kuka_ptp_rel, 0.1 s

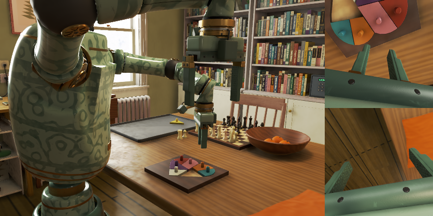R joints 150 66 -122 107 153 -121 139, 444 -367 329, 0 -1 -100, 87 50 -1, 110. L joints 94 20 -96 95 112 -98 111, 489 50 91, 0 0 -100, -8 100 0, 34. Torso joints 257. Base. Camera 337 -933 420, 0 98 -20, 100 0 1

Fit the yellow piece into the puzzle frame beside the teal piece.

L: PTP_REL {A1 -0.06, A2 4.31, A3 -0.03, A4 2.92, A5 -0.43, A6 0.19, A7 -1.44}
